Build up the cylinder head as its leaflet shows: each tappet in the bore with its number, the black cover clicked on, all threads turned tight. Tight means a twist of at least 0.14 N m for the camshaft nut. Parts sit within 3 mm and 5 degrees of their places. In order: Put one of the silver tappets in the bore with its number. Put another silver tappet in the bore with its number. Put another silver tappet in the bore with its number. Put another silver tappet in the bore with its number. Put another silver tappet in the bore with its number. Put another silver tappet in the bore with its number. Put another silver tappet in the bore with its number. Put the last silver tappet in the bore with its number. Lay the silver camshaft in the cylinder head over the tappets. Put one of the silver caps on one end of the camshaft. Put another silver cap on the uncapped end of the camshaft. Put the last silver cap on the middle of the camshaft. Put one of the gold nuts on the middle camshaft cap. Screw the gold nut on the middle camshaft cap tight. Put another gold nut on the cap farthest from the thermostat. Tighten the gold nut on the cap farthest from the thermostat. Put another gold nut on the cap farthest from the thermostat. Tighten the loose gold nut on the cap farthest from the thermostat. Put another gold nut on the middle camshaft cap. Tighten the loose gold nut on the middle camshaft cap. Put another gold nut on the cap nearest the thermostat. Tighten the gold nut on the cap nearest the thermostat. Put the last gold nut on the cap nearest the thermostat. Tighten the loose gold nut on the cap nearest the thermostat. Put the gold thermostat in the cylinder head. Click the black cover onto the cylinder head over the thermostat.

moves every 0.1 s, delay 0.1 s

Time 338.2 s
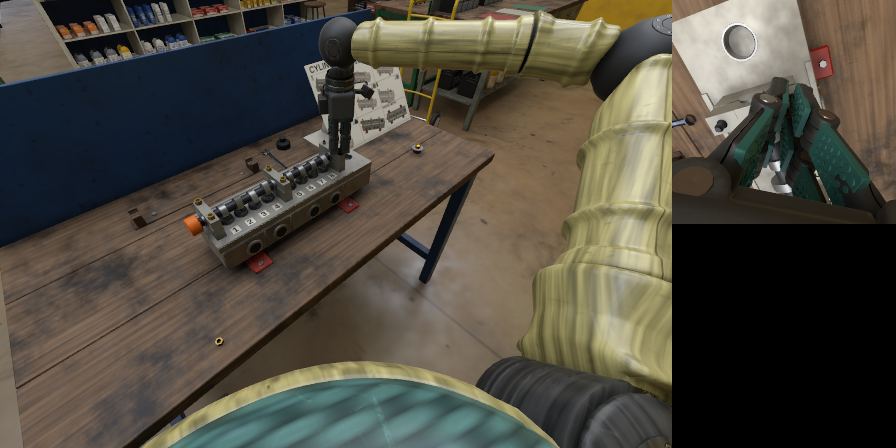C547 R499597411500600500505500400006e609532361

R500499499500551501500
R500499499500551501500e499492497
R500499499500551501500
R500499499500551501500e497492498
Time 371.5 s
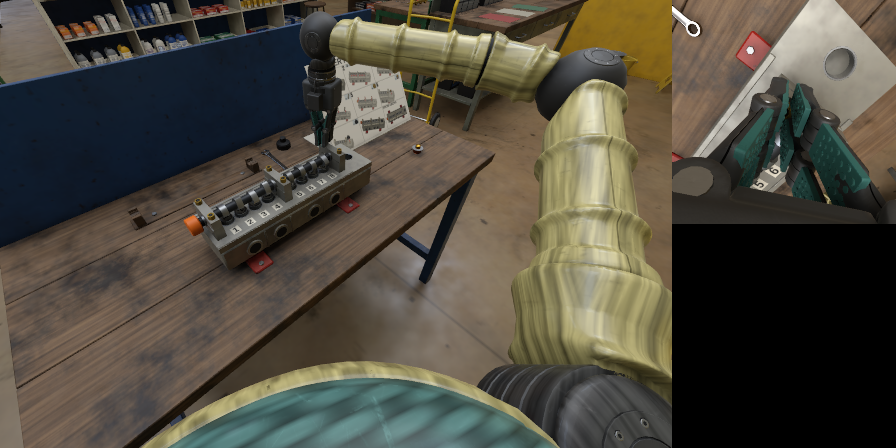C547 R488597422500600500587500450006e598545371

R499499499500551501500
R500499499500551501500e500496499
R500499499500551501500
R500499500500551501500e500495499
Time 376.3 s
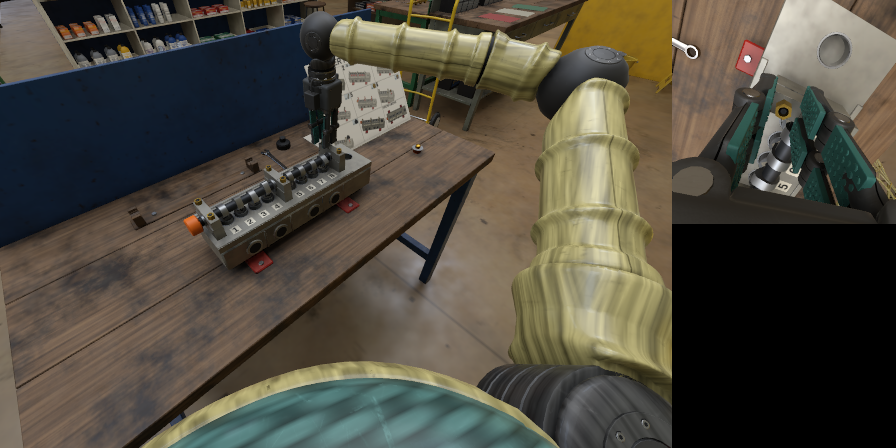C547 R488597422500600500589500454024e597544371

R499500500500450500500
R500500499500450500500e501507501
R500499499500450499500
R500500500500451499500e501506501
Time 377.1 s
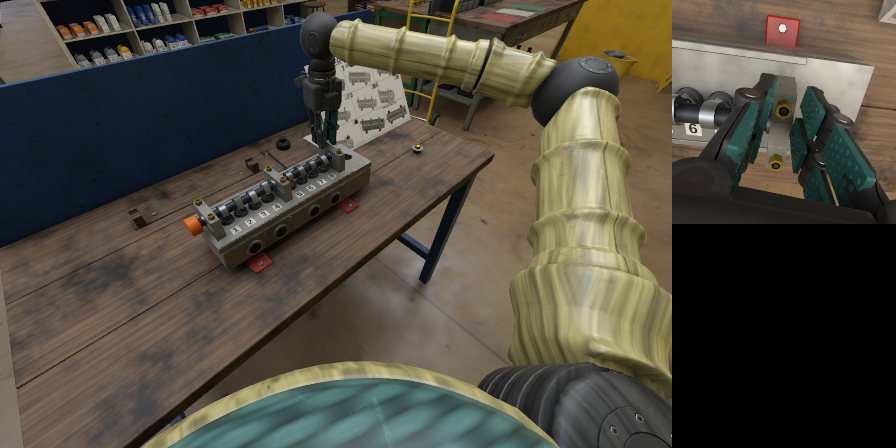C547 R488597422500600500584500555024e598548372

R499500500
R500500499500500500476
hold
hold
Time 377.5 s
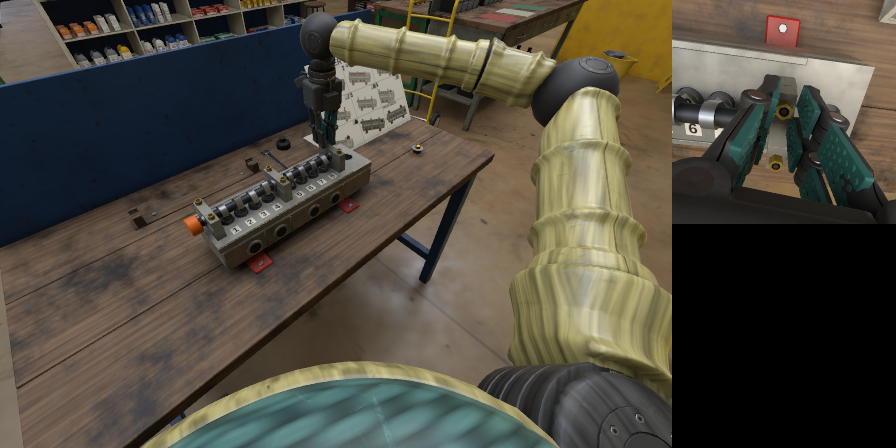C547 R488597422500600500583500555008e598548371

hold
R499499500500501500500
R499499500500517500500
R500499500500538500500e500496499
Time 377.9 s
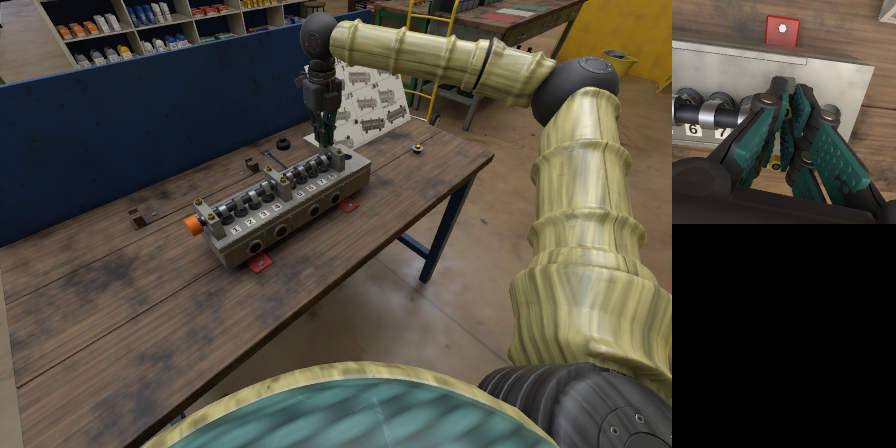C547 R488597422500600500589500546006e598547372

R500499500500548500500
R500499500500551501500e500496499
R500499500500552501500
R499499499500551500500e500496499
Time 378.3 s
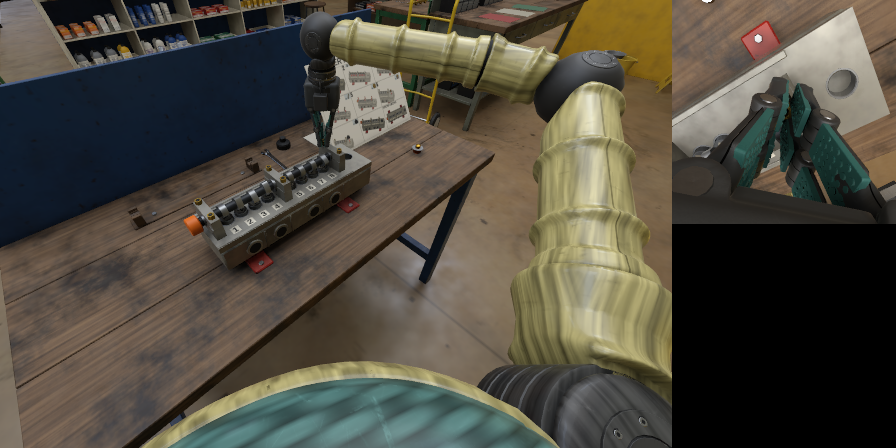C547 R488597422500600500596500473006e598545371

R499499499500551500500
R499499500500551500500e500495499
R500499500500551500500
R500499500500551501500e500496499
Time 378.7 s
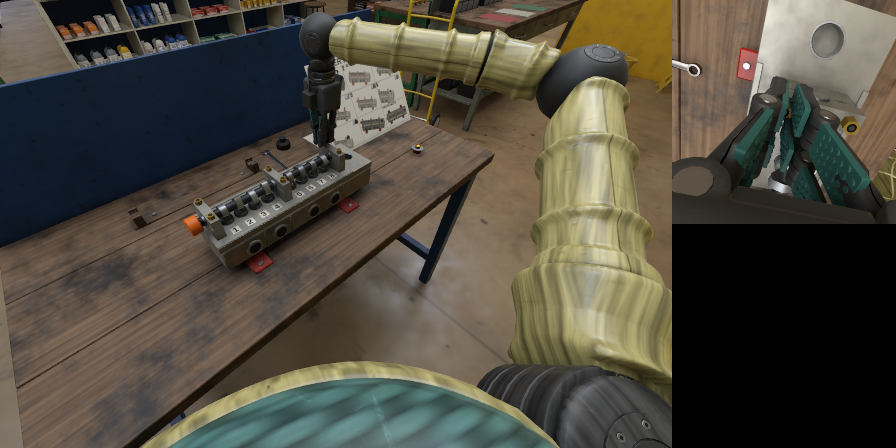C547 R488597422500600500550500413006e597543371

R500499500500551501500
R500499500500551501500e500493498
R499499500500551500500e499495499
R499499500500551500500
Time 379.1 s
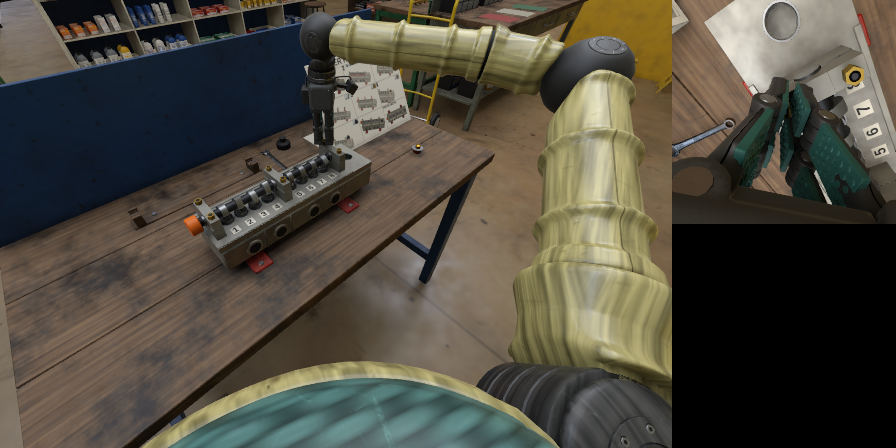C547 R488597422500600500475500403006e597540370

R499499500500551501500e500493498
R500499499500552501500
R500499499500551501500e500493498
R500499499500551501500e500496499
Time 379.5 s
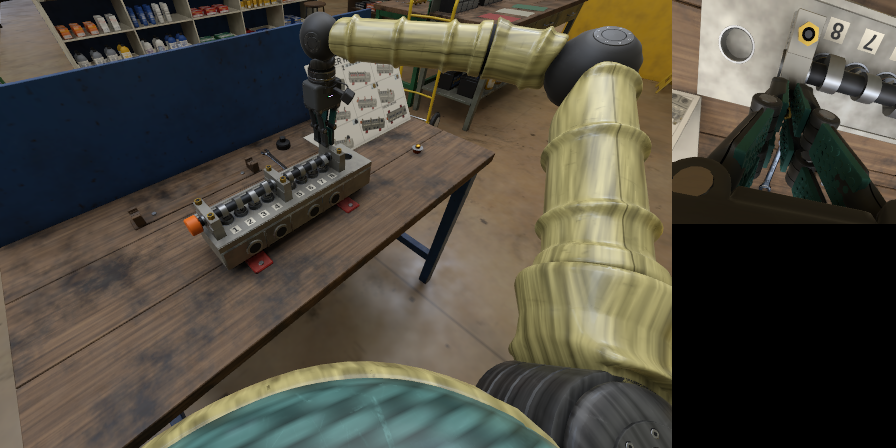C547 R488597422500600500419500441006e597537369

R499499499500551501500
R499499500500551501500e499493498
R499499500500551501500
R499499500500551501500e500493498
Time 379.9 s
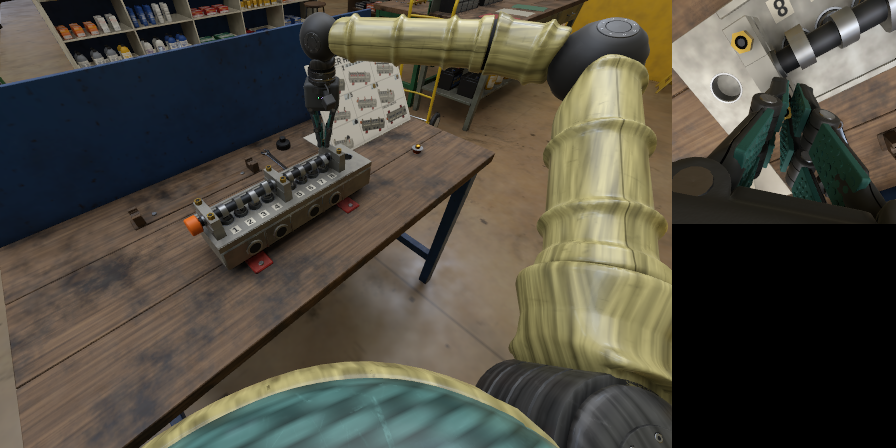C547 R488597422500600500401500515006e596535369

R499499500500551501500
R499499500500547501500e500494498
R499499500500540501500
R499499500500532501500
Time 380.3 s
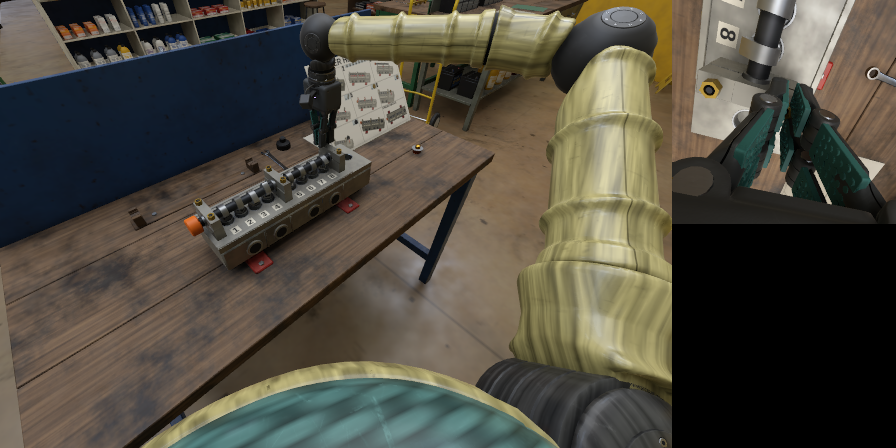C547 R488597422500600500436500577006e596531368

R499499500500524500500e500498499
R499499499500515500500
hold
hold
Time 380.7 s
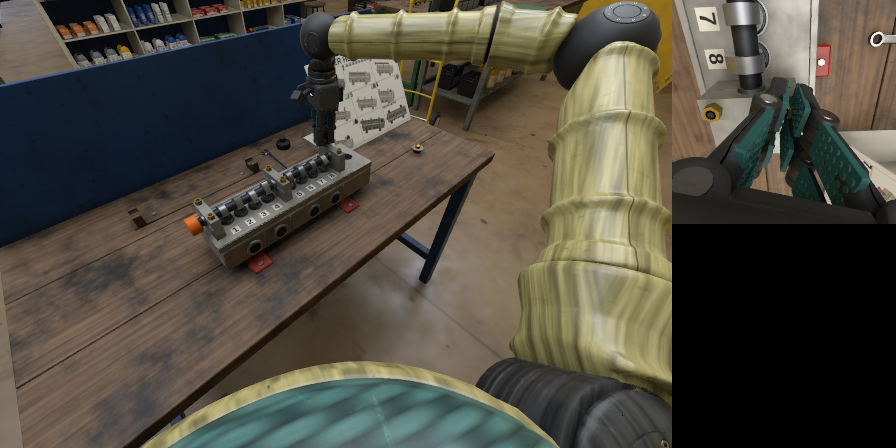C547 R488597422500600500461500592006e595530367

R499499500500496500500
R499499500500491500518
R499499500501492500500
hold
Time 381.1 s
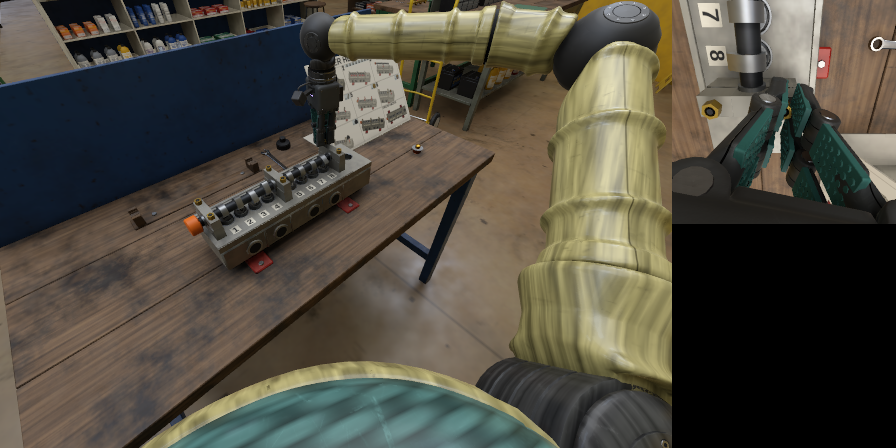C547 R488597422500600500455500589013e595530367

R500500499
R500499499
R500491500500499500500
R502484501500497500500
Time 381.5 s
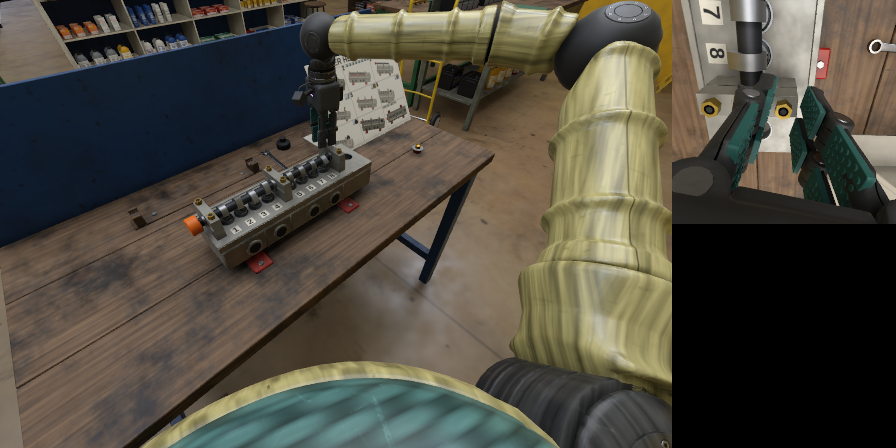C547 R488596422500600500453500588024e596529367

R511482506500487500500e507500497
R520485511500476500500e512506497
R526494515500469500500e514509497
R528502517500467499503e515512497
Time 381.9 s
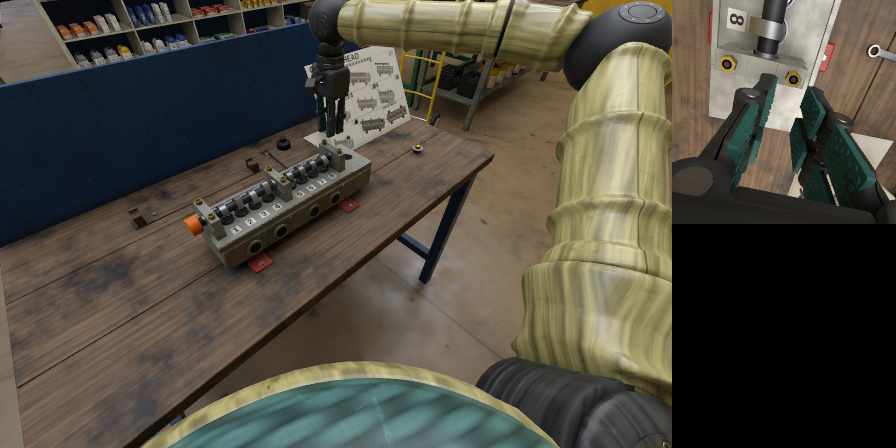C547 R494590426499600500432499574024e599530366

R527506517500467499500e514512497
R527508516500466499505e514512497
R527508516500466499500e513512497
R528510516500467500500e513513497
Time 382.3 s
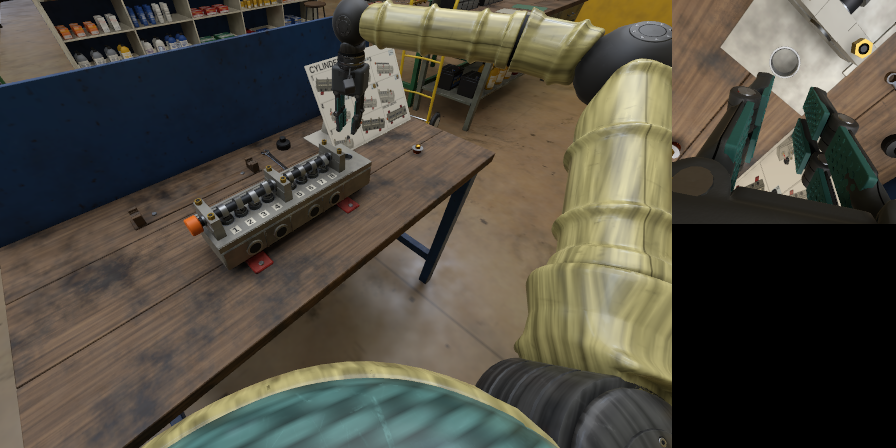C547 R508593434500600500403500525029e606536364

R528512517500467500500e512512497
R528511517501466499504e512512497
R527511516501466499500e511512497
R527511516500467499500e510512497
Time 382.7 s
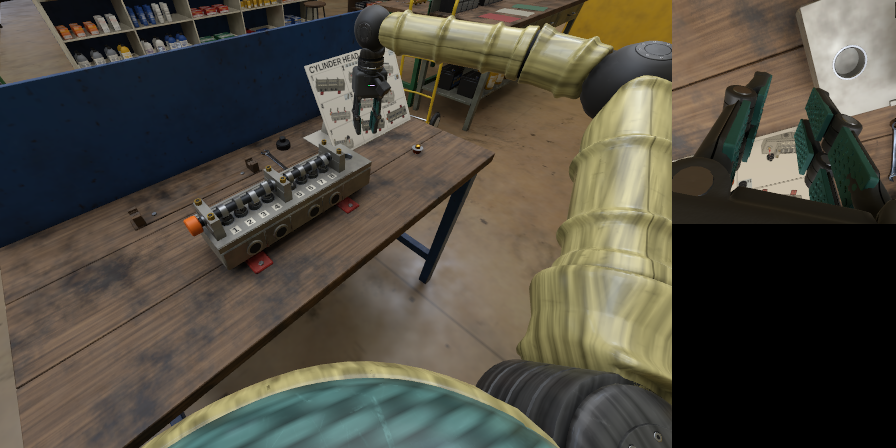C547 R520598442500600499403500474033e612542363

R527511517500466499500
R527511516500466500504
R527511516501466500500
R528511516501467499500e508510497
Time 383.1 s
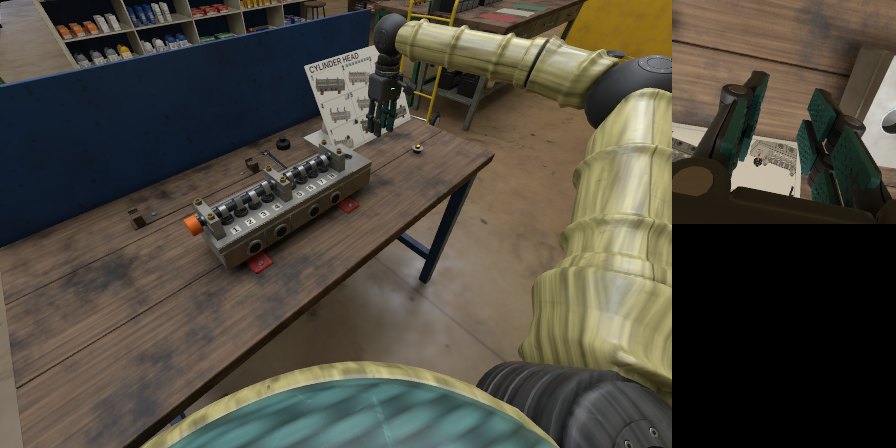C547 R533603449500600499428499430037e616546361

R527511516500467499500e507513498
R527511517500467499503
R527511516501466500500
R527511516501466500500
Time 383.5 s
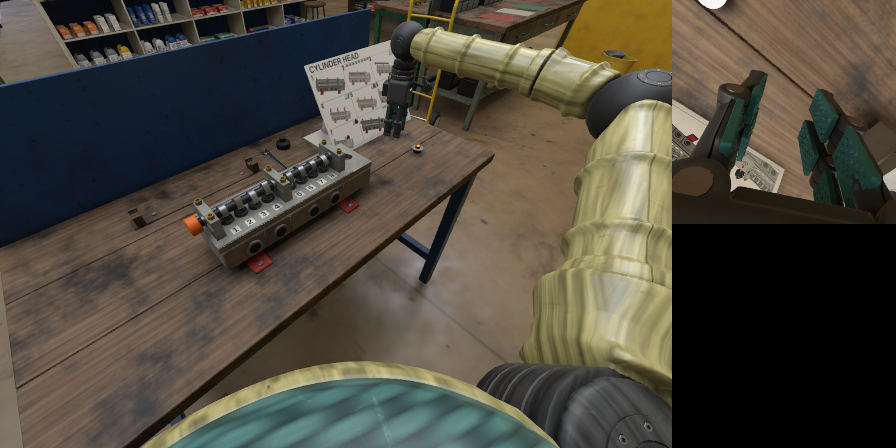C547 R543608456500600499465499406040e617549361

R528511516500467499500e503510500
R527512517500466499500
R527512517501466499500
R527511516501467500500
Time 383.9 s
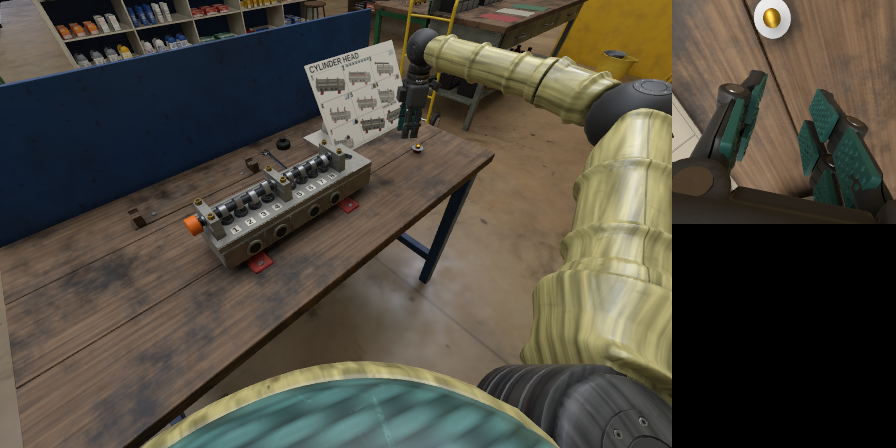C547 R556613463500600499516499401040e619553361

R527512515500466500500
R526514515500468499500e500510501
R519517512501476499500
R512518507501485500500
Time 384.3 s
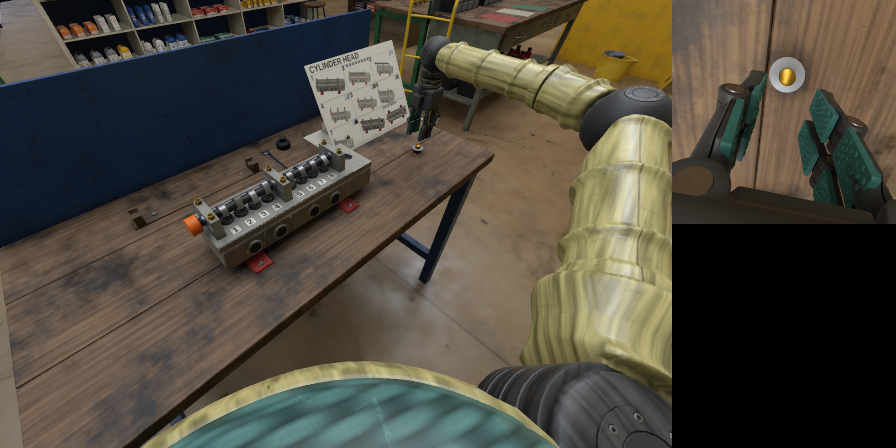C547 R567620470500600499560499420040e619556361

R505510502501493500500
R501502500
hold
hold
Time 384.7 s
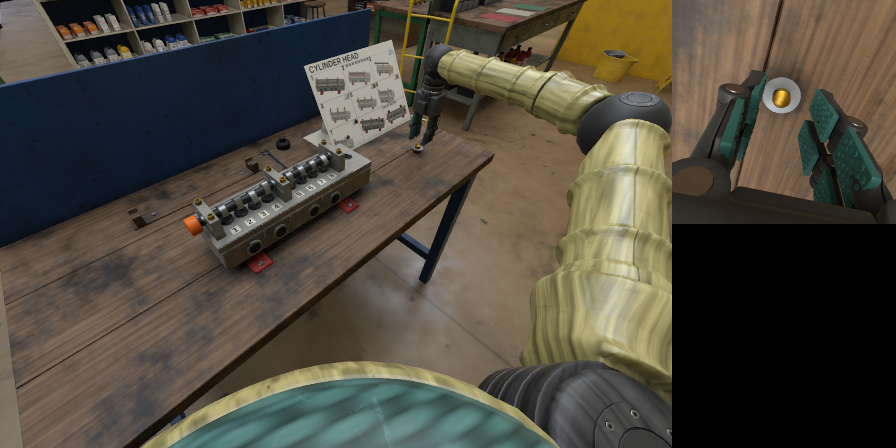C547 R570624472500600500567500426040e619558362

hold
hold
R498508499
R498515500
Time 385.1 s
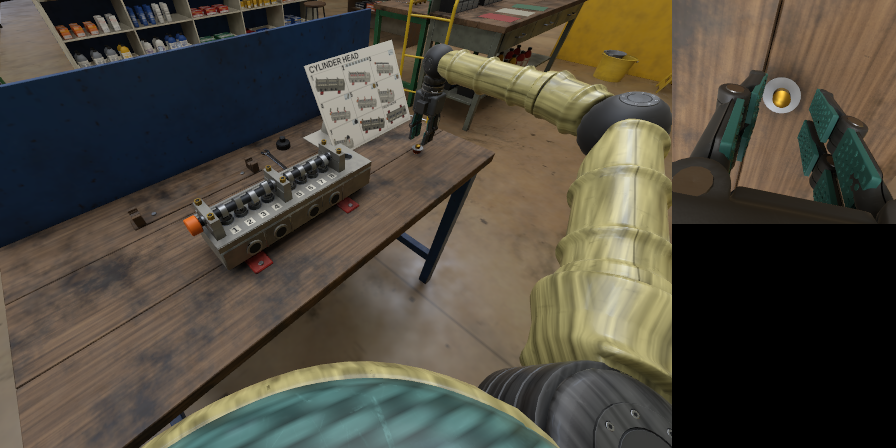C547 R569625472500600500567500426040e619558362

R498517500
R499514500
R499508499
hold
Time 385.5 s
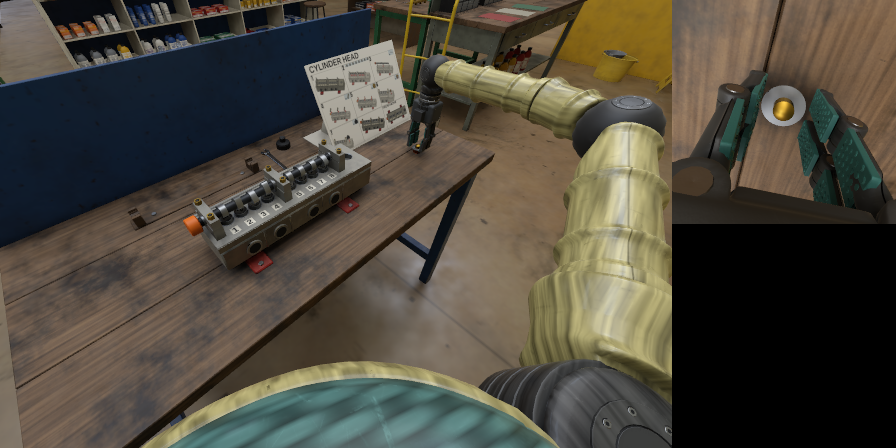C547 R569631472500600500567500426040e618560362

hold
R499499499500500500467
hold
R500499500
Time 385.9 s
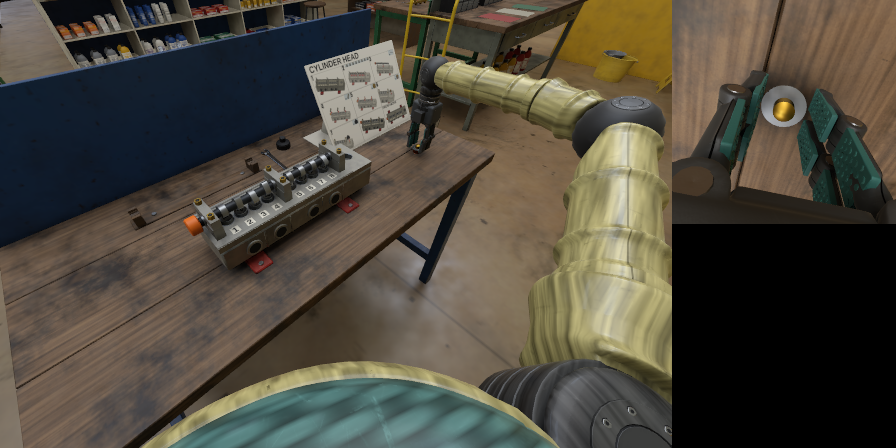C547 R569631472500600500567500426022e618560362

hold
hold
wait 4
R499498499
hold
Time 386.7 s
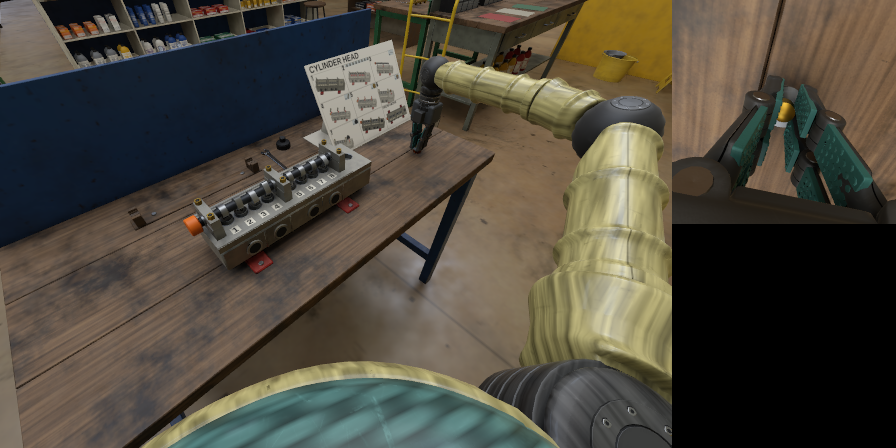C547 R569631472500600500567500426013e618560362

R499498499
hold
hold
R498491499
R496482497e502497498
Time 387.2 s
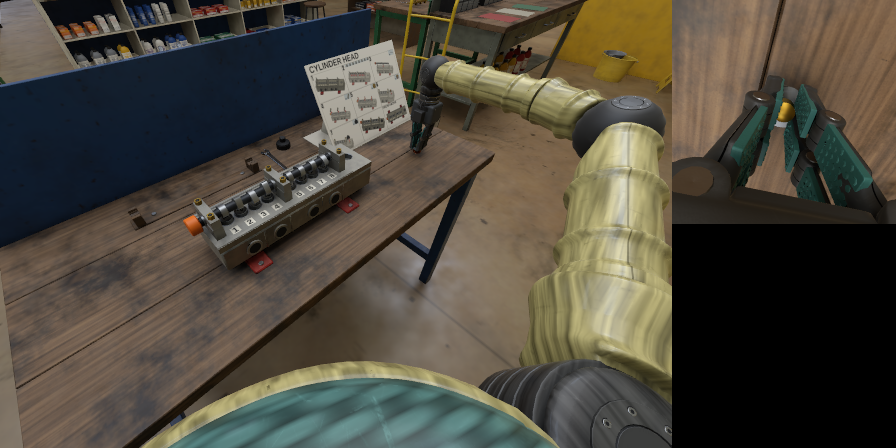C547 R569631472500600500567500426013e618560362

R486478490e503497498
R474479481
R464478475
R458477471
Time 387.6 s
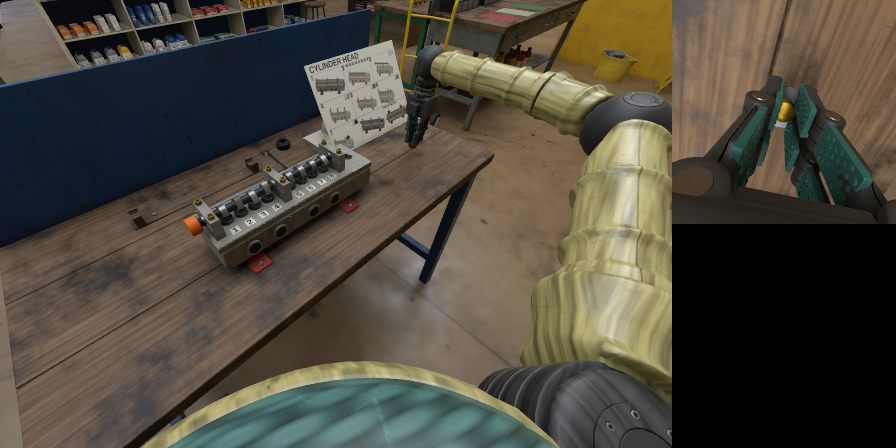C547 R561622466500600500567500426013e619558361

R456477469e499490499
R454477468e498493500
R454478468
R454478468
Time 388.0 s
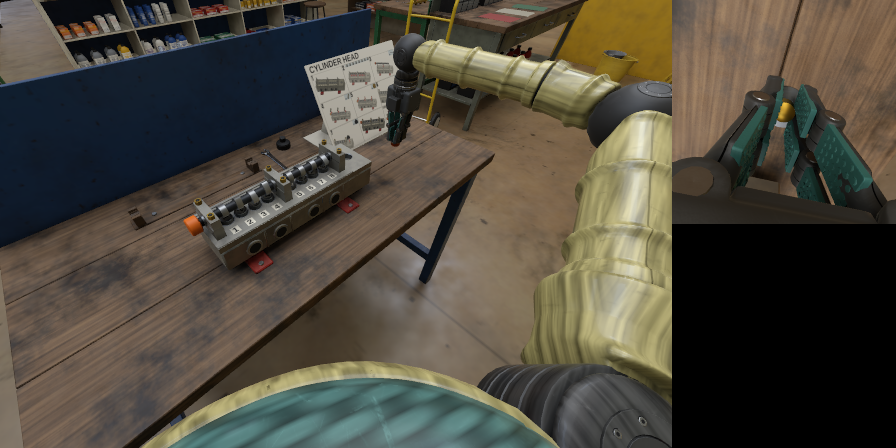C547 R540611451501600501567500426013e619552360

R454479468e490488504
R453479468499499501500e488491506
R453480468e486490507
R454482468e485489507
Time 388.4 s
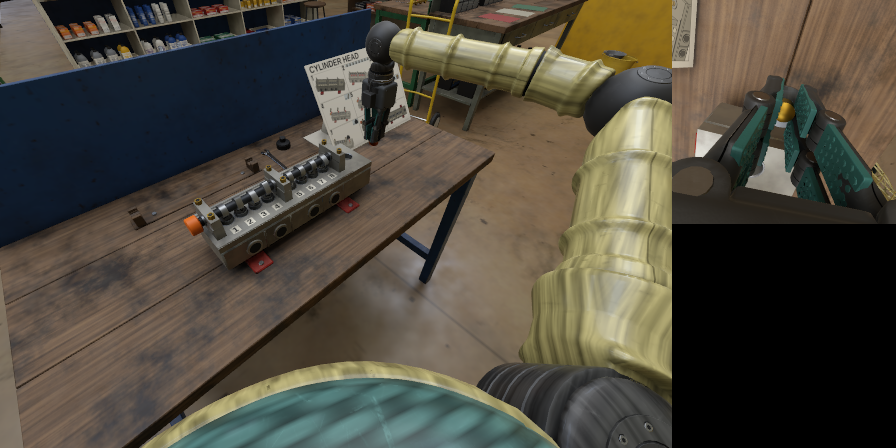C547 R522603439500600500568500426013e616548362

R456489470e483491508
R463497474e485494507
R476508484e490501506
R490516493
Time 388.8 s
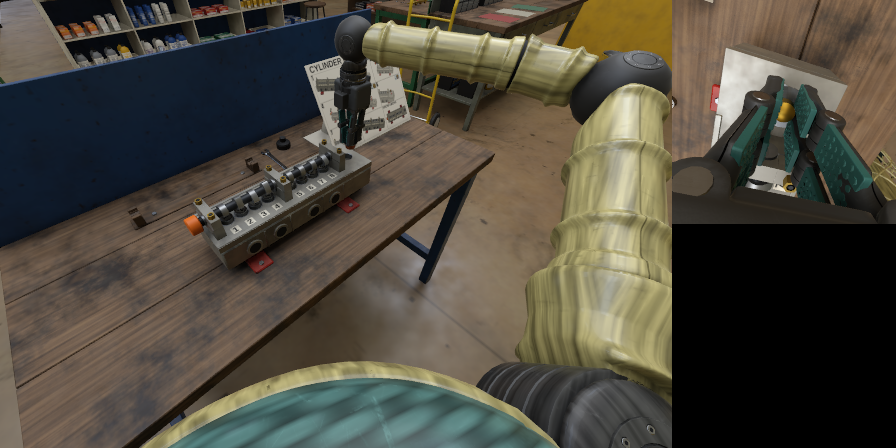C547 R505601427501600500568500427013e609545366

R497513498
hold
hold
hold
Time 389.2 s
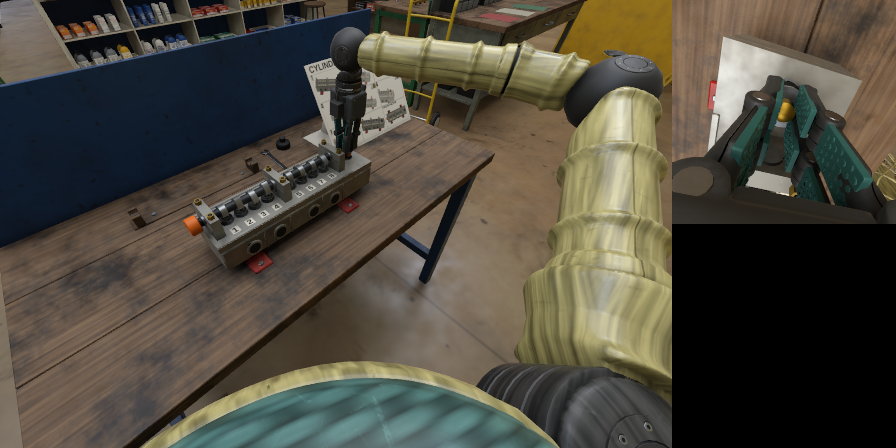C547 R504604426500600500568500427013e608546366

R500500500
R500502501
R500504501
R500504500
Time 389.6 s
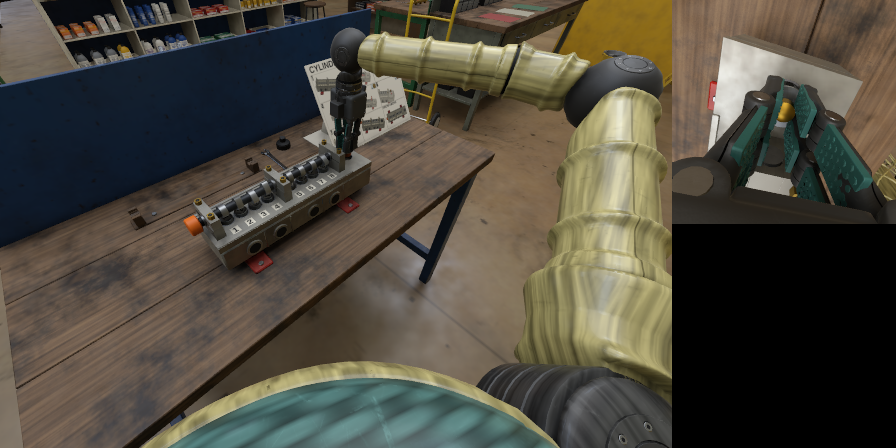C547 R504605427500600500568500427013e608546366

R500505499
R500505499
R499505499
R499505499
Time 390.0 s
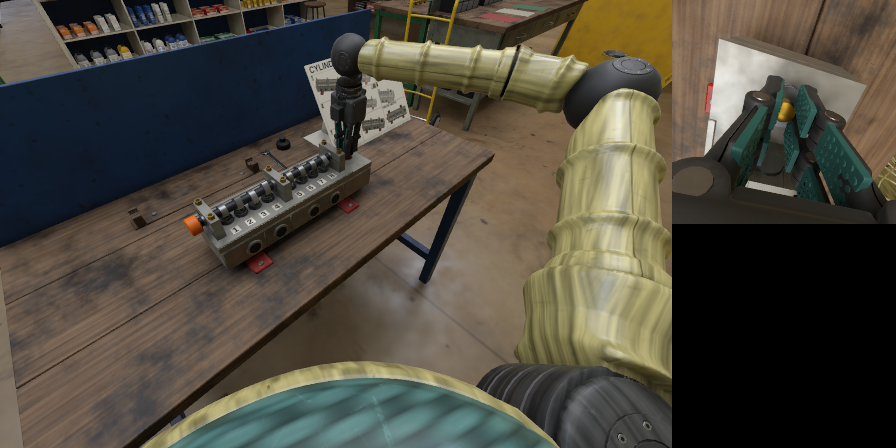C547 R504607427500600500568500427013e608547366

R500505500
R500504500
R499504499
hold
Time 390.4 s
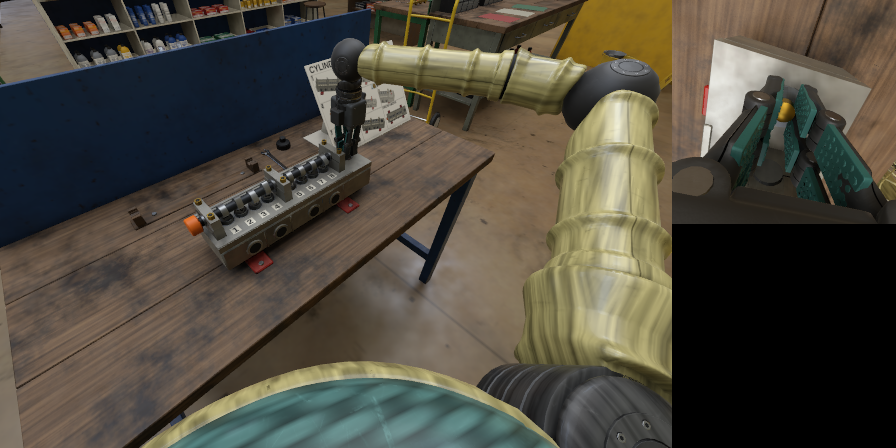C547 R504610427500600500568500427013e608547366

R499500500
hold
hold
R500500500500500500515
hold
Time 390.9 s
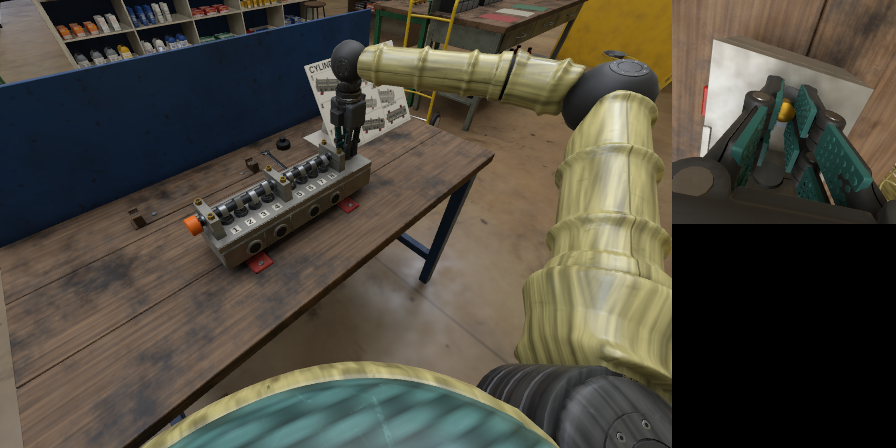C547 R504610427500600500568500427020e608547366

hold
hold
R499498499
R499490499
R497481501
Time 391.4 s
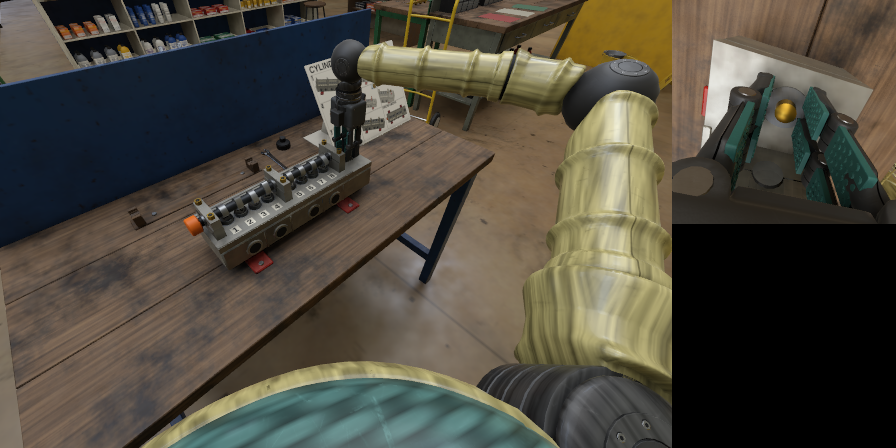C547 R504609427500600499568500427029e608547366

R489475509e487492505
R479474519500500499504e474491511
R468477530e461489516
R461480536501500500508e451489519
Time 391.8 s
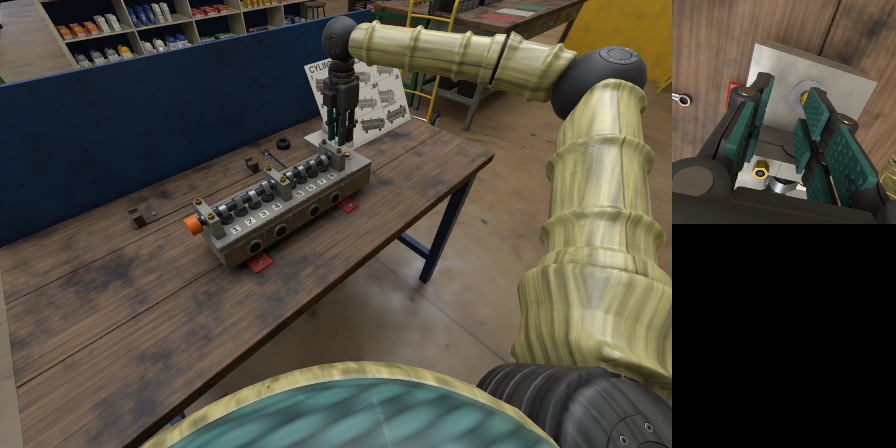C547 R498599433500600499568499427033e602544368

R457484539e446491518
R456486540501500500504e441494517
R457488541e438496515
R457489541501500500503e436498512
